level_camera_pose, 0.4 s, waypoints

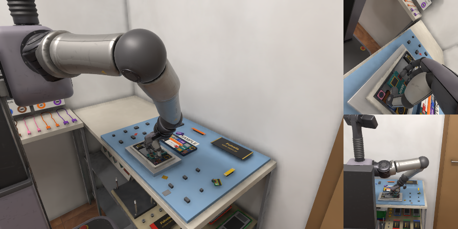R -77 440 637, 0 100 -4, -62 3 78, 19, tips 15 17 91, 14 59 92, 5 38 53, -9 36 47. Base. Camera 486, -1 40 92, 100 2 0
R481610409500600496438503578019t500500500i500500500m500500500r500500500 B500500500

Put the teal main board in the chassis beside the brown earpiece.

R481612410506600493438510578004t500508497i501490497
